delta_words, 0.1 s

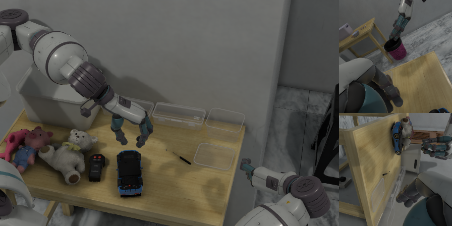R 301 1251 1148, 24 50 83, -96 0 28, 119, tips 21 -14 152, 29 128 154, 6 130 155. L -118 1215 1248, 1 100 0, -100 1 -2, 26, tips 21 -35 153, 33 -81 155, 9 -81 154. Camera 1388, 0 66 75, 100 0 0

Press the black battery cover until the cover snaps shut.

R right 0t500500500i500502500m500499500 L right 5 up 22 near 4 tipaway 0 open 8t500506500i500494500m500495500
